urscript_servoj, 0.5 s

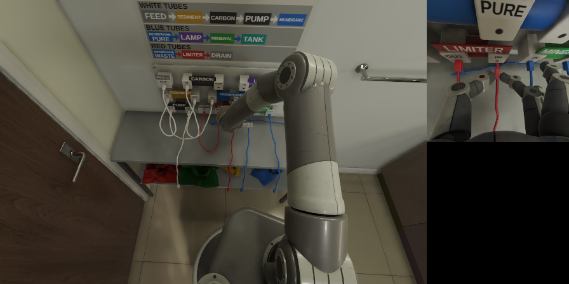R joints -18 63 22 100 65 -42 47, 655 328 887, 62 7 -78, 25 -96 11, 7, tips 0 -17 175, 30 94 176, 0 13 177, -30 95 176. Torso joints 917. Base. Head 22 60. Camera 2 182 1769, 47 19 -86, 37 -93 0
servoj([-0.3135, 1.1029, 0.3833, 1.7536, 1.1358, -0.7332, 0.8176])
rq_move(243)
set_thumb([0.000, -0.017, 0.175])
set_index([0.030, 0.094, 0.176])
set_middle([0.000, 0.013, 0.177])
set_ring([-0.030, 0.095, 0.176])
set_torso([0.917])
set_base([0.000, 0.000, 0.0000])
set_head([0.3825, 1.0435])

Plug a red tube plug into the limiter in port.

servoj([-0.3179, 1.1093, 0.3776, 1.7260, 1.1530, -0.7138, 0.7886])
rq_move(255)
set_thumb([0.000, 0.003, 0.165])
set_index([0.030, 0.095, 0.176])
set_middle([0.000, -0.019, 0.159])
set_ring([-0.030, 0.096, 0.176])
set_base([0.000, 0.000, 0.0001])
